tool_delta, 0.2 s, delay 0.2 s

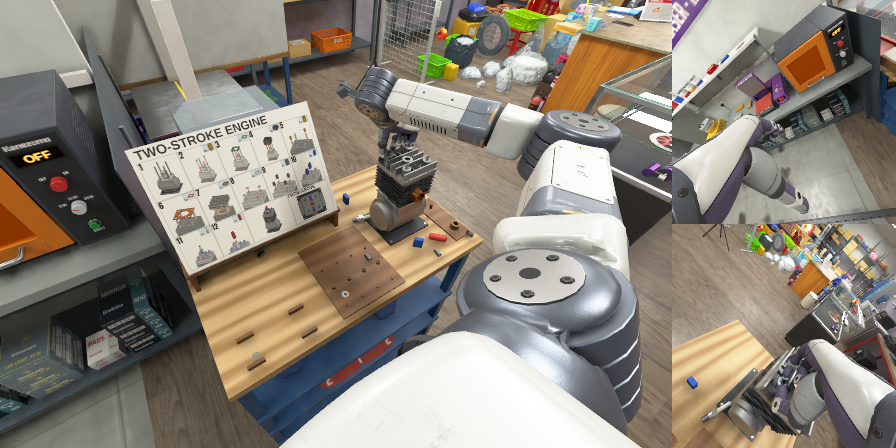R 140 443 661, 1 100 2, 67 -2 74, 5, tips 18 32 107, 18 59 108, 6 44 67, -10 42 60, -22 41 55. L -575 171 -158, 0 100 0, 70 0 -72, 96, tips 15 12 123, 21 -106 124, 4 -106 125, -13 -107 122, -28 -104 102. Base. Head -44 47. Camera 686, 0 73 68, 100 0 0

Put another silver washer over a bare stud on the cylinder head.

R500500506500500500497t500502498i500496498m500500500l500500500 L500500500 B500500500
